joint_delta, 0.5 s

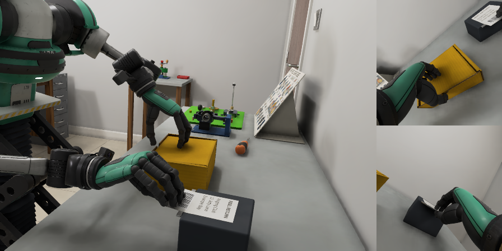R joints 12 50 -31 107 -65 -38 110, 590 -273 80, 84 -4 -54, 54 -2 84, 0, tips 15 41 124, 21 55 125, 3 56 125, -13 53 122, -28 52 110. L joints 67 23 -74 112 23 -96 78, 487 -13 91, 5 0 -100, -100 -6 -5, 57, tips 16 -15 125, 21 -86 126, 4 -87 124, -13 -88 122, -27 -88 109. Torso joints 211. Base. Camera 714 -755 344, -22 94 -26, 97 24 8

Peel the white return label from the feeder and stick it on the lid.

R503527504536553488466500t501509497i500495498m501495498r500496498l500500500 L499499499495501502499501t500500500i501499500m500500500r500500500l500501501 B500500500
